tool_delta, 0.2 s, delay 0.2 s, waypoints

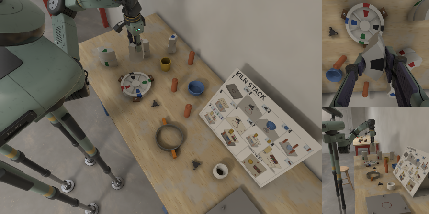R -102 727 759, 1 100 2, -51 -1 86, 35. Base. Camera 1788, 1 86 51, 100 -1 0

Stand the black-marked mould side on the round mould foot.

R535498530501501516465 B499500500
